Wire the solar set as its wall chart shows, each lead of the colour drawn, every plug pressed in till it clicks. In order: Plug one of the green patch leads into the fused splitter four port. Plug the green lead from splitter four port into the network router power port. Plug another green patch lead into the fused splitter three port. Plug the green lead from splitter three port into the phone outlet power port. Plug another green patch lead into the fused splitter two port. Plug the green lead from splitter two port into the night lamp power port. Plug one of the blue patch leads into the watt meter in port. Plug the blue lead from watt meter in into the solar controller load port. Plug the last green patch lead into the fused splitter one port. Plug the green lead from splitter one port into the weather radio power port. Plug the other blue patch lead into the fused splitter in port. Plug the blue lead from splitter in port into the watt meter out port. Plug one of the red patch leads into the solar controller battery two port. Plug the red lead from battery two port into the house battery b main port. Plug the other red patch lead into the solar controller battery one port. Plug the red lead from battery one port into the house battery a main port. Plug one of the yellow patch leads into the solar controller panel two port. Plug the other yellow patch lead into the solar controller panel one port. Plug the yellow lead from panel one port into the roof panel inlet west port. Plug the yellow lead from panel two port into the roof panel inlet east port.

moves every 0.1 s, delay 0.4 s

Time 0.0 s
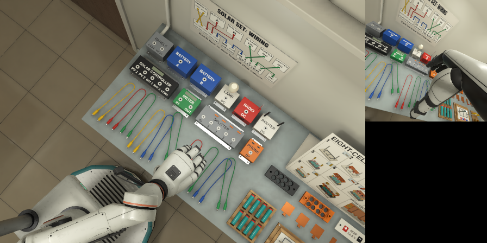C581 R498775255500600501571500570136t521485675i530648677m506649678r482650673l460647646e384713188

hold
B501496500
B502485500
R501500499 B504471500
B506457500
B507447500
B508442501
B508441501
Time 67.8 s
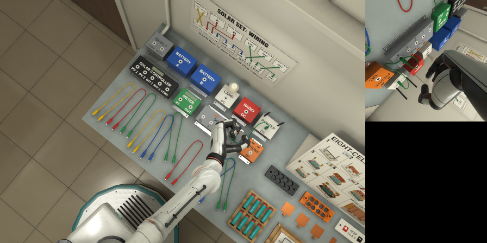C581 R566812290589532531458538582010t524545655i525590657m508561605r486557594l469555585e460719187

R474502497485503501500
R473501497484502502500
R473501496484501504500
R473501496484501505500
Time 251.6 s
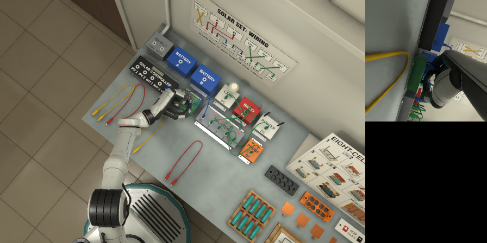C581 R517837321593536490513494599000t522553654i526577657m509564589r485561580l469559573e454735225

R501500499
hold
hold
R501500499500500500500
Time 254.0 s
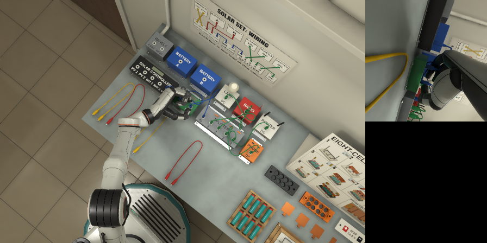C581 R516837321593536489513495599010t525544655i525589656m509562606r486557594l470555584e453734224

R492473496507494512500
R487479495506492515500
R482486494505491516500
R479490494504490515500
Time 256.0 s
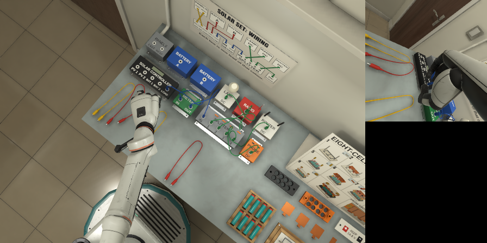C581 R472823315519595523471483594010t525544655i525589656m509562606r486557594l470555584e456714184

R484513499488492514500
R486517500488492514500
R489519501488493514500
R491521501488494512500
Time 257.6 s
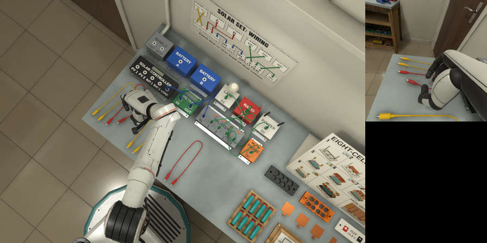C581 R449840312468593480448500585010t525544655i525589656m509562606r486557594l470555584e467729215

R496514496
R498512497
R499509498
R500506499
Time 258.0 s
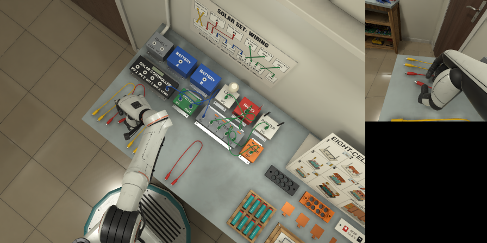C581 R442844308468593481450500586010t525544655i525589656m509562606r486557594l470555584e464727213

hold
R500501499
Rt499500500
hold
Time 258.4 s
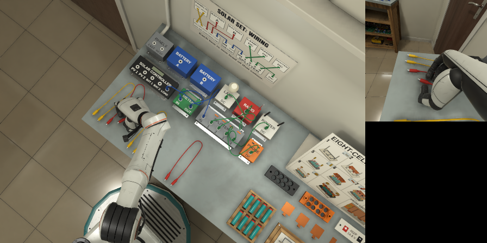C581 R441850307467593481450500587010t525544655i525589656m509562606r486557594l470555584e464728215

Rt499502501i500498501
Rt499504501i500496501
hold
Rt500504500i501495500
Ri501495500
Ri500495500
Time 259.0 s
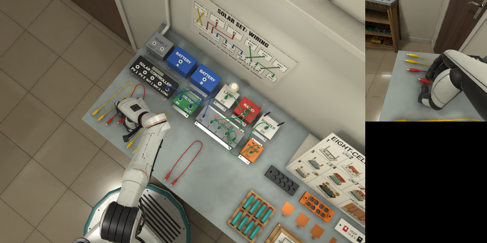C581 R441850307467593481450500587008t525546654i525588656m509562605r486557594l470555584e464728215

Rt499503500i500495500
Ri500495500
Rt500499500i500499500
Rt500503499i500497498m500500498r500500498l501500499
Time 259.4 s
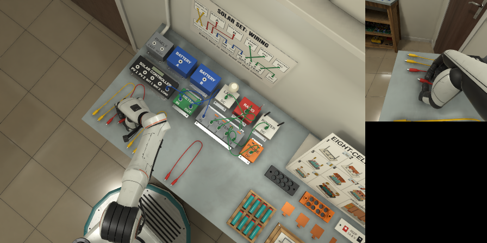C581 R441850307468593481450500587000t525550654i526581656m509562605r486557594l470555584e464728215

Rt501507497i502493496m500499495r500500496l501500496
Rt501510496i502491495r500500496
Rm500500495r500500496l501501496
Rt500510496i501490495m500500495r500500496l501501496
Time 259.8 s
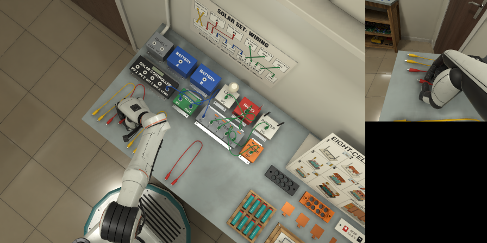C581 R441850307468593481450500587000t525551654i526579657m509562605r486557594l470555584e464728215

Rm500500496r500501496
Rt501510496m500500496r500501496l500501497
R500499499501500500500m500500496r500501496l500501497
R500493498502500499500m500500496r500501496l500501497
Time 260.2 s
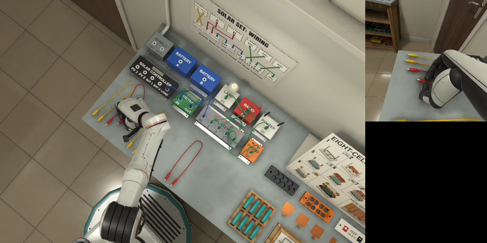C581 R441851307468593481450500587000t525552654i527578656m509561599r486557589l470556579e464728215

R499486497504500497500m500501497r499501496l500501497
R498478496508500493500t501509496i502492496m500501497r499501497
R498474496511500489500t500508497m500502498r499502498l500501498
R500472497512501487500t501509496m500502498l500501499
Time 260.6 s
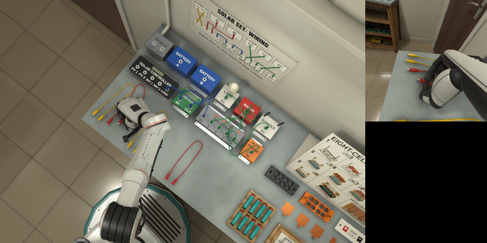C581 R441850307468593482450500587000t525552654i526577656m509561593r486558583l470558575e464728215

R502474499513501487500t501510496i501490495r500502499
R506477503513501486500t501510495
R510480506511502486500i502489495
R514482509511504486500t501510495
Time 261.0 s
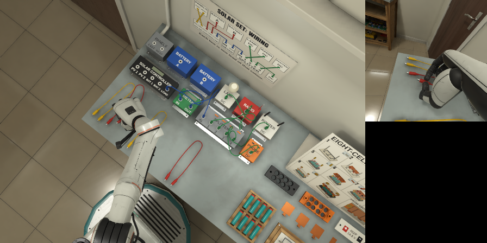C581 R441842307479598494450495587000t525553654i527578656m509563590r486560580l469559572e461722205

R517484510511504486500
R518487511510504486500
R520489514509505485500
R520491515509505485500
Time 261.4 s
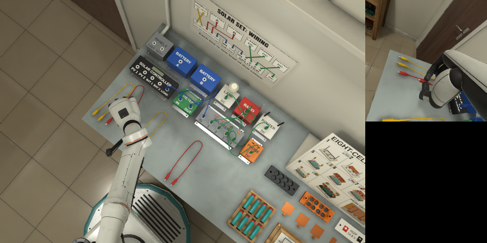C581 R446832310499599512452489587000t525553654i527577657m509564589r486561579l469559572e456716191

R521491515509505484500
R522492515508506484500
R522492517507507483500
R522493518506507483500
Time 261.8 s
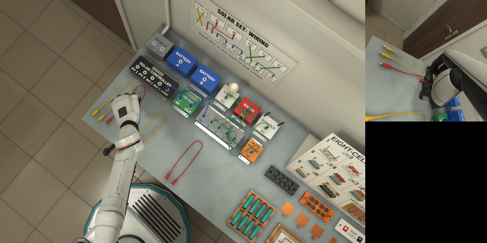C581 R455827316521594526455486588000t525553654i527577657m509564589r486561579l469559572e454715186

R522494518505507483500
R521494518505506483500
R521496519505507482500
R522497520504507482500
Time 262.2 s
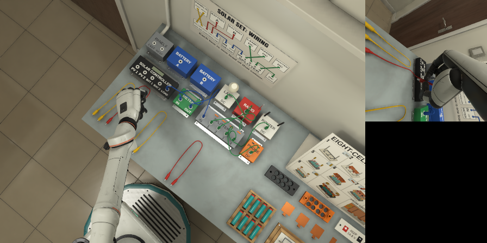C581 R466824324545583532460487591000t525553654i527577657m509564589r486561579l469559572e453715188

R521498520503507483500
R520501521503508483500
R517505522502508483500
R508514522501506482500
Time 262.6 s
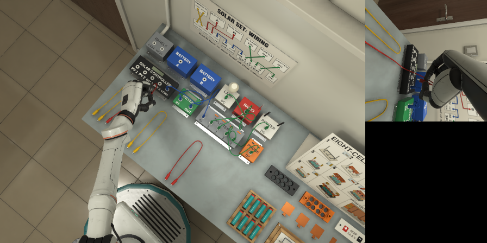C581 R477821332567567531467490594000t525553654i527577657m509564589r486561579l469559572e452718196

R500521520499504483500
R492523514498502488500
R491519509499500493500
R494511504
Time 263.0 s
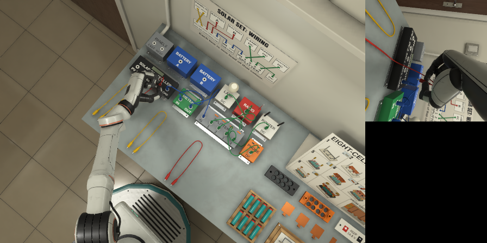C581 R486821341585548523476494597000t525553654i527577657m509564589r486561579l469559572e449724210

R498503500500499499500t501507497i501493496
R500499499t500506498i500494497
Rt500504498i500495497
hold
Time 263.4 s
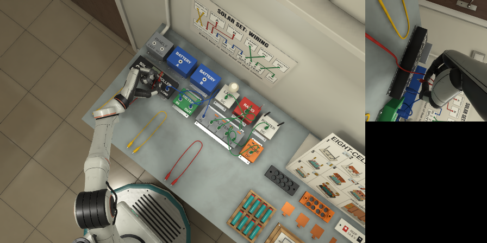C581 R483829347591535520479500598000t525553654i527577657m509564589r486561579l469559572e445734224

hold
hold
hold
hold
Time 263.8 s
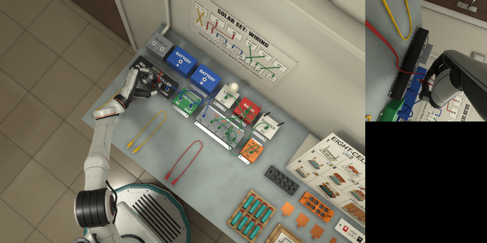C581 R483829347591535520478500598000t525552654i526577657m509564589r486561579l469559572e444735224

R500504499503500500500
R500509499504500500500
R500509499503500500500t500506498
R500506499t500507497i501493496
R500504499t500506498i501494497
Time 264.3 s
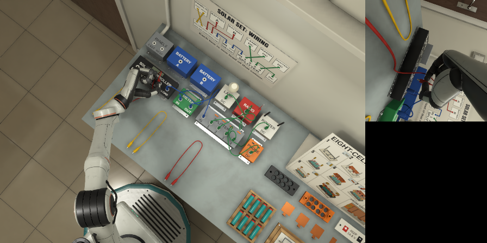C581 R483830347591535520478500598000t525552654i526577657m509564589r486561579l469559572e444735224

R500503499t500505498i501495498
R500503499
R500503499
hold
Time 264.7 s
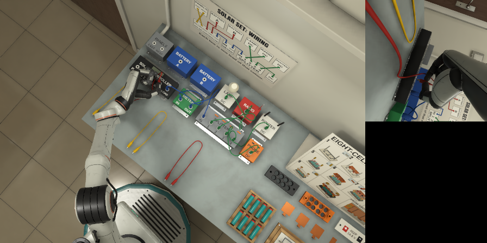C581 R483833347591534522478496598000t525552654i526577657m509564589r486561579l469559572e444737227

Rt501507498i501493497
R500501498t501508497i501492496
Rt502509496i502491495
Rt502510495i502490494
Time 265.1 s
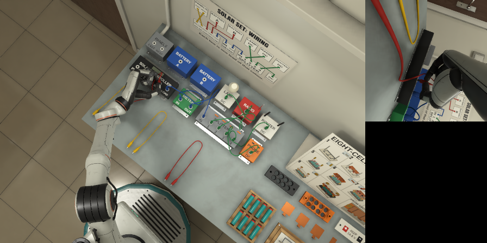C581 R483834348591534522478496598000t524552654i526577657m509564589r486561579l469559572e444738227

Rt502511495i502489494
Rt502512495
hold
Rt502513494i502488493
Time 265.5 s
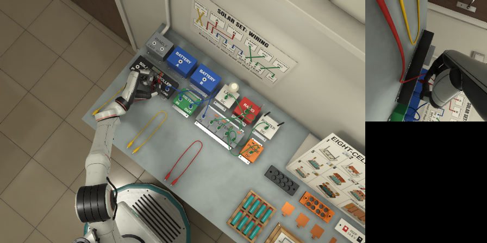C581 R483835347591534522478496598000t524552655i526577657m509564589r486561579l469559572e444738227

R500502499t503519490i504482489m500500501r500500501l501500501
R501503498501500501500t504522488i505479487
R501506497r499500500
R500510497t504523488
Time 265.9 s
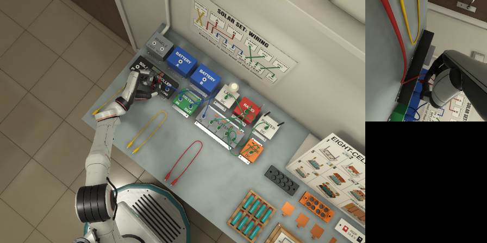C581 R483835347591534522478496598000t524553655i526577657m509564589r486561579l469559572e444738227

R500512498i505479486
R500513497r500501499
R501511497500500500500
hold
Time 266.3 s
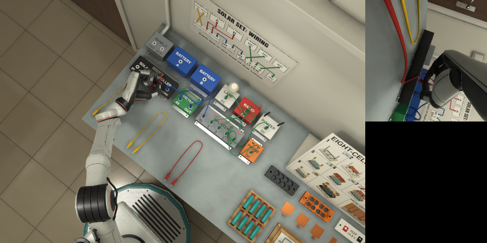C581 R483835347591535522478495597000t524553655i526577657m509564589r486561580l469559573e444738227

R501505498
R501501500
R501500500
hold
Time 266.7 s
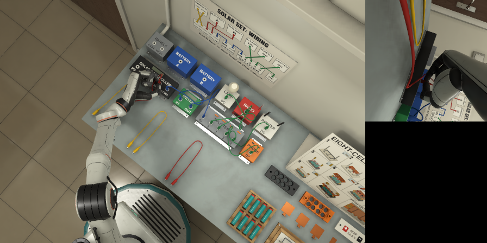C581 R483837347591534523478494597000t523554655i526577657m509564589r485561580l469559573e444739229

hold
Rt504521489i504479487
Rt503513493i502489492m500500503r500499502l501499502
Rt502499498i500503497m500498510r500497509l501497508
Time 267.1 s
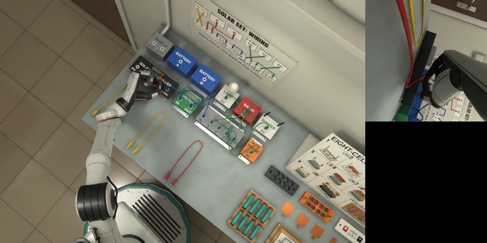C581 R483837347591535522478495597000t523553655i526577657m509564589r485561580l469559573e444739228

Rt501491501i499511499m500498508r500497512l501497510
Rt501490501i498512500r500498508
Rm499500503r500498504l501499504
Rt500498500i499503501r500500502
Ri500500501m500500503r500500502
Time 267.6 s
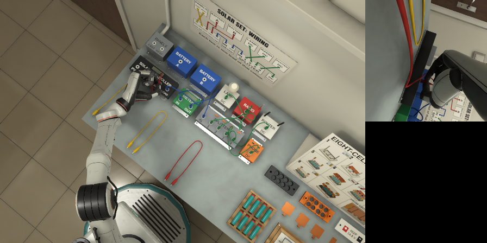C581 R483837347591535522478495597000t524552653i526579655m509562596r486559586l470557578e444739228

Ri500499500m500500503l500500501
Rm500500503
Rm500500503
R499499499m500500503
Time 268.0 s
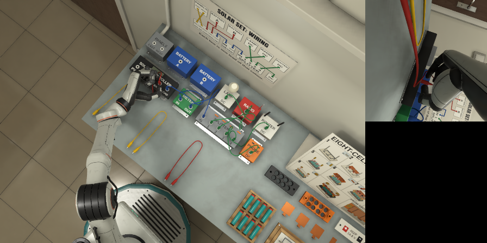C581 R483837347591534522478495597011t524544655i525590657m509562600r486557593l470555584e444739229

R498498498
R497496498
R495492498
R491489497m500501500
R490484496501500501500
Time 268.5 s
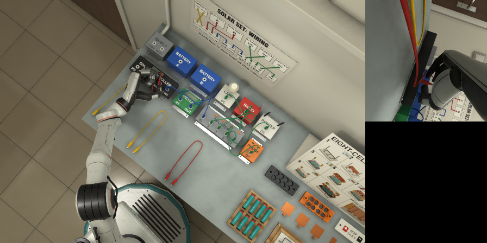C581 R483837347591534522478495597010t524544655i525589657m509561604r486557594l470555585e444739229

R493476496502499503500
R496470497502497507500
R495472494501495512500
R492477491500493515500
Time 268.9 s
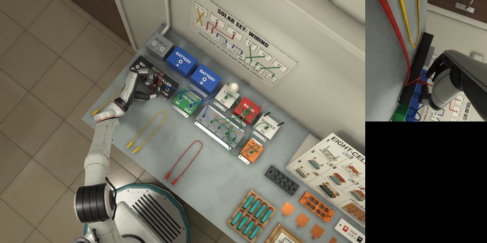C581 R481835347591534522478495597010t524544655i525589657m509561605r486557594l470555585e443738227

R488484487499491516500
R486489485497490517500
R484493484496491517500
R483496483495491516500
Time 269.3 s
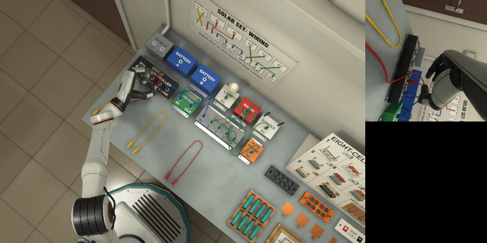C581 R478825346586543527475490596010t524544655i525589657m509562605r486557594l470555585e445730218

R483498483494491516500
R484498484494491516500
R484500484493491516500
R484501485492491516500
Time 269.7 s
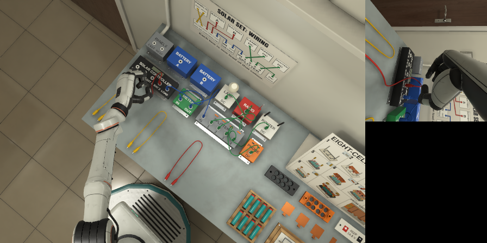C581 R471820340570562536464486592010t524544655i525589657m509562605r486557594l470555585e449721204

R484502486491492516500
R484503486491492515500
R485504485490492514500
R485504486489492514500
